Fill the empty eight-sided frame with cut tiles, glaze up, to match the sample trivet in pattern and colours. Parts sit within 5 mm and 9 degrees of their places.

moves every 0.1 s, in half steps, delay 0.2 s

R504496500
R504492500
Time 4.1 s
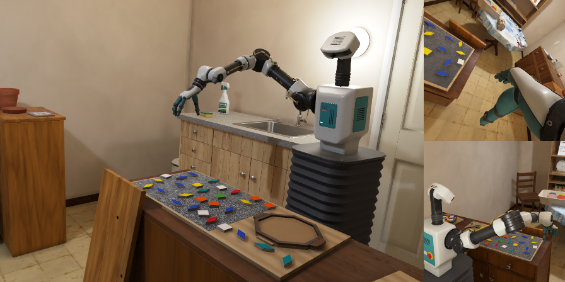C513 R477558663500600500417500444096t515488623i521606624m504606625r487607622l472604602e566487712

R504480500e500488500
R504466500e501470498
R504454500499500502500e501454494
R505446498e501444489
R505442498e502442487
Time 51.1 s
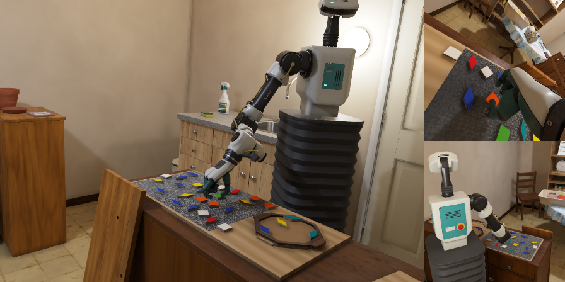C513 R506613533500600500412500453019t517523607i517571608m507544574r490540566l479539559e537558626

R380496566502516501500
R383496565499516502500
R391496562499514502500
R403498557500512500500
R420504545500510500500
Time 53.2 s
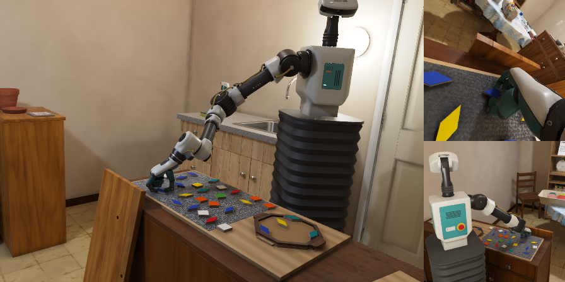C513 R460622559500600500404500473011t517528607i518564608m507544574r490540566l479539559e519540632

Rt500504498i500497498m500500497r500500497l500500498
Rt500506498i500495498l501500497
R503494499t500504498i501495498m500500497r500500497
R503482499t500506498i501493497m500500497r500500497l501501497
R503466499m500500497r500500497
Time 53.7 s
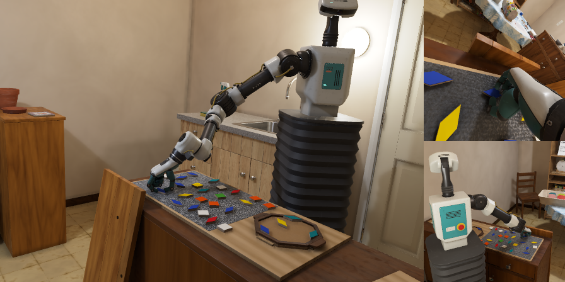C513 R460622559500600500404500473010t517529606i518564608m507544571r490540563l479539557e519540632

R507452495500496500500m500500497r500500497l500500498
R520448487500490500500m500500497r500501497l500500498
R545462469502476501500
R571482451502462501500i501492497m500500497r500501498l500501498
R598494433500448500500
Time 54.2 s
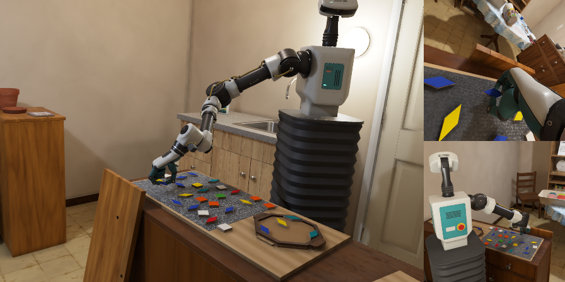C513 R464613556500600500406500465010t517529607i518564608m507544566r490540558l479540553e512529635

R613496420500438500500
R623496414500432500500m500501498r499501499l500501499
R624496412501432498500
R624498412499432497500
R621498413498432499500r500502499l500501499
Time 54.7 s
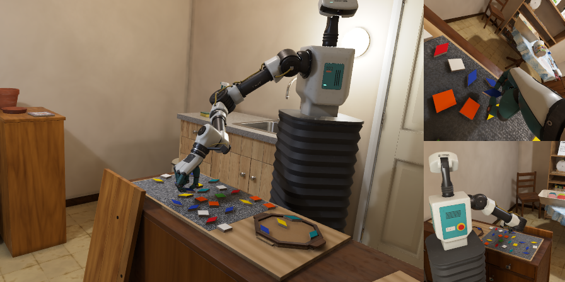C513 R492612536500600501438500421010t517529607i518564608m507545563r490541557l478541552e520542632

R623498414499430502500
R623496414500430500500
R623496414500432500500
R623496414500432500500
R621498415500432500500
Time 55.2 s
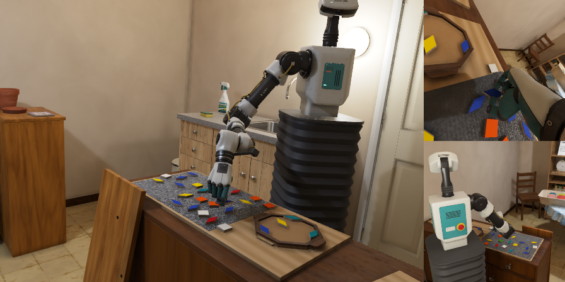C513 R524612513500600500495500400010t517529607i518564608m507545562r490543556l478542551e538557615

R620496417500432500500
R610496423500438500500
R602496430498442499500
R581500444497454501500
R563506460497466501500
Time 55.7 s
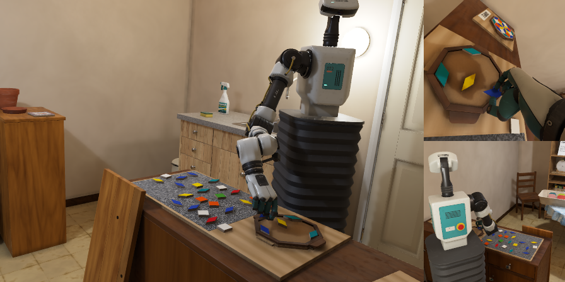C513 R553613491500600501550500413010t517529607i518564608m507545562r490543556l478542551e558558588

R538512477500478500500
R521514488500488500500
R508510497
R504506502500498500500
hold
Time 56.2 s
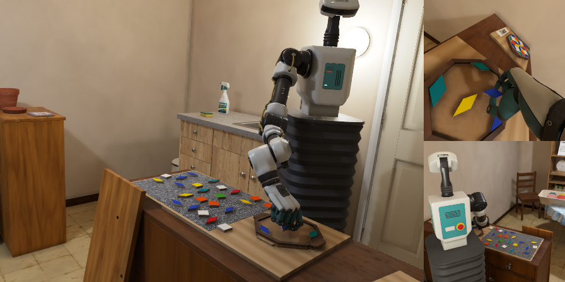C513 R563616484500600500565500424010t517529607i518564608m507545562r490543556l478542551e565553576

hold
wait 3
R501498503
R501502503
R501510503
R502514501
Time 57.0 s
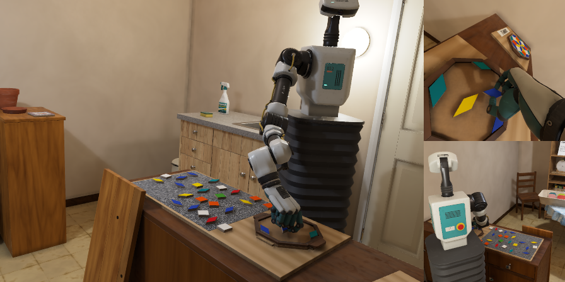C513 R563617484500600500566500425010t517529607i518564608m507545562r490543556l478542551e566552576

R504508502
hold
R501496503499502502500
R501496503
hold
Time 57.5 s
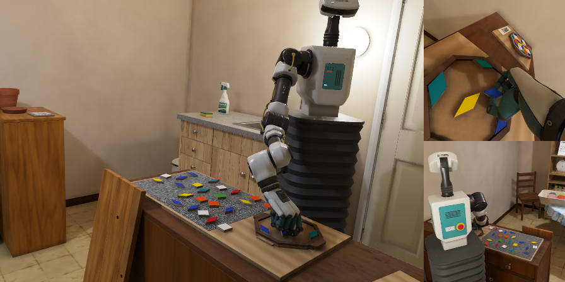C513 R563620484500600500566500425010t517529607i518564608m507545562r490543556l478542551e566552575

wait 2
Rt500502499i501496498
R502498501t501500500i500499500
Rt500498500i500502500
R501494503t499495500i499504500
R501486503t498490501i498511499m500499503r500499502l500499501
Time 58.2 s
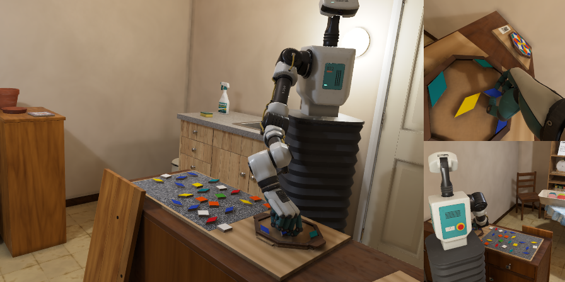C513 R563620484500600500565500424011t518529607i518564609m507545562r490543556l478542551e566552575

R500476504t499490500i499511499m500498507r500496504l501497503
R496466504t499494499m500498507r500499505l500499504
R486462511500504500500i500502500m500500506r500499503l500499503
R462472522500512500500m500501505r500501505l501499505
R437488531500518500500
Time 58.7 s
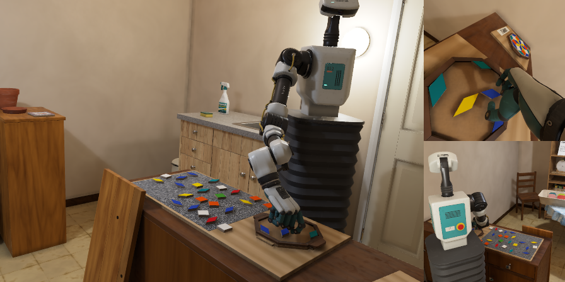C513 R562615485499600500565500424027t516518607i516576608m507543569r490541560l478540554e564554578

R412496541500524500500l501500504
R395496549501528498500m500500501r500500502
R386496555500532500500l500500501
R387496556498532499500r500499501
R388496554498532499500
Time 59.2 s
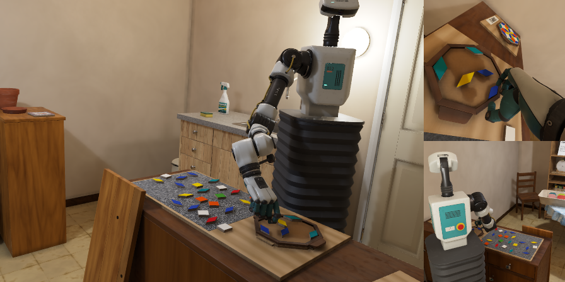C513 R541613494500600501549501413027t516518606i516576608m507544574r490541565l479539559e548556592

R389496552500532500500
R400496549500528500500
R409498544500526500500
R424506536499522502500
R444514528501516503500
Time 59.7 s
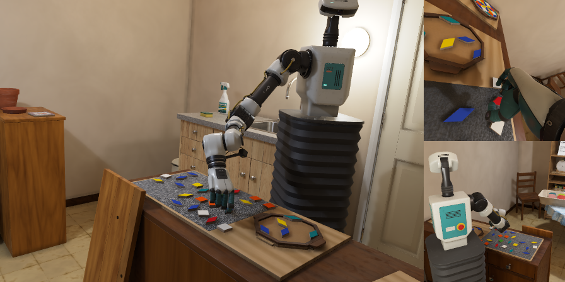C513 R513613508500600500523500403027t516518606i516576608m507544574r490540566l479539560e531550606

R466522519502510501500
R481526511500506500500
R493522505
R499512502
hold
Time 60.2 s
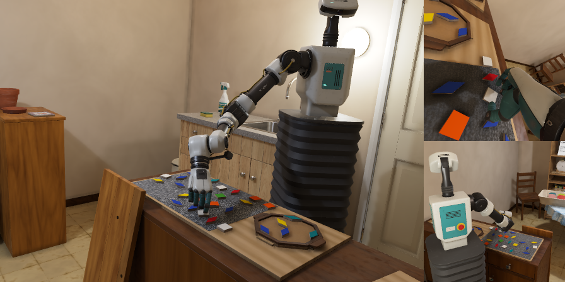C513 R501619513500600500512500401027t516518606i516576608m507544574r490540566l479539560e530549606

R504500502
hold
hold
hold
R502504501t501505500i501495500
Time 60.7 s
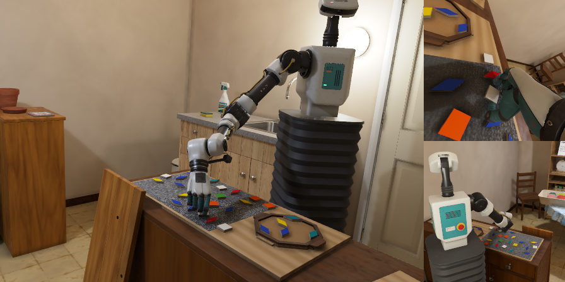C513 R501620513500600500512500401027t516518606i516576608m507544574r490540566l479539560e531549606

R502510501
Ri501495500
Ri500495500
Rt500501500i500495500
Rt500497500i500499500
Rt499501499i500498498m500500499r500500499l500500499
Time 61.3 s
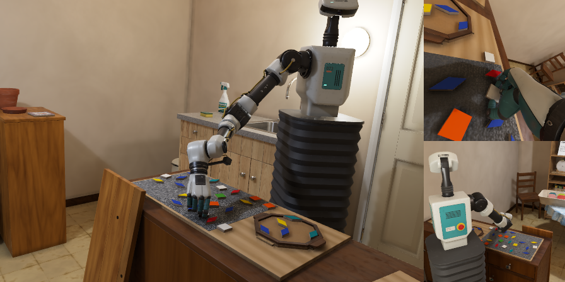C513 R501622513500600500512500401019t517522606i517569608m507544574r490540566l479539560e532549605

Rt500504499i501496498m500500497r500500497l501500497
Rt500506499i501496498
R502494501t501506499i501494499m500500497r500500497l501501497
R502482501t501506498i501493498m500500497r500500497l501500497
R504466500m500500497l500500498
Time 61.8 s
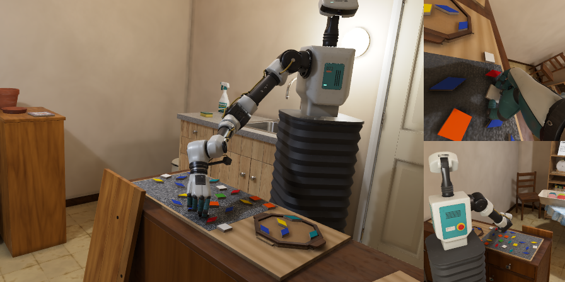C513 R501622513500600500512500401018t516523606i518568607m507544571r490540563l479539557e532549605

R509452500500502500500t500506498m500500497r500500497l500500498
R521450499m500500497l500500498
R547464496500504500500m500500497r500501497l500501498
R573482492500506500500
R603496486500510500500m500500497l500501499
